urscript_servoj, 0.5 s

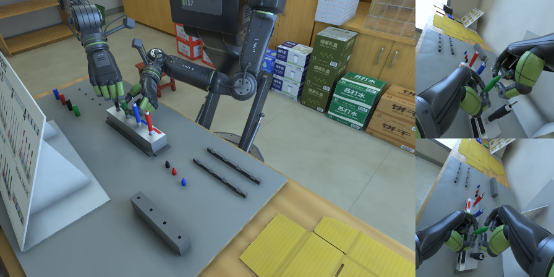R joints 85 30 -90 94 82 -51 10, 510 -5 940, -3 2 -100, 55 83 0, 8, tips 17 31 106, 18 63 108, 7 43 74, -10 40 66, -22 40 59. L joints 28 3 -65 99 -46 -97 150, 511 -4 898, 88 -27 -39, -30 -96 0, 0, tips 18 -36 107, 19 -56 108, 7 -45 62, -10 -43 55, -22 -42 50. Torso joints 411. Base. Camera 917 565 1361, -62 -42 -66, -54 84 -3
servoj([1.4892, 0.5185, -1.5662, 1.6434, 1.4278, -0.8973, 0.1786]) # right
rq_move(234) # right
set_thumb([0.017, 0.031, 0.106]) # right
set_index([0.018, 0.063, 0.108]) # right
set_middle([0.007, 0.043, 0.074]) # right
set_ring([-0.010, 0.040, 0.066]) # right
set_little([-0.022, 0.040, 0.059]) # right
servoj([0.4823, 0.0492, -1.1265, 1.7252, -0.8051, -1.6963, 2.6175]) # left
rq_move(255) # left
set_thumb([0.018, -0.036, 0.107]) # left
set_index([0.019, -0.056, 0.108]) # left
set_middle([0.007, -0.045, 0.062]) # left
set_ring([-0.010, -0.043, 0.055]) # left
set_little([-0.022, -0.042, 0.050]) # left
set_torso([0.411])
set_base([0.000, 0.000, 0.0000])

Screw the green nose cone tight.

servoj([1.4055, 0.4053, -1.4138, 1.3301, 1.8745, -1.1489, -0.7805]) # right
set_thumb([0.017, 0.030, 0.106]) # right
set_index([0.018, 0.064, 0.108]) # right
set_middle([0.007, 0.043, 0.075]) # right
set_little([-0.021, 0.039, 0.060]) # right
servoj([0.4820, 0.0478, -1.1260, 1.7249, -0.8039, -1.6974, 2.6173]) # left
set_thumb([0.022, -0.062, 0.090]) # left
set_index([0.026, -0.031, 0.084]) # left
set_middle([0.006, -0.045, 0.062]) # left
set_ring([-0.011, -0.044, 0.055]) # left
set_base([0.000, 0.000, -0.0003])
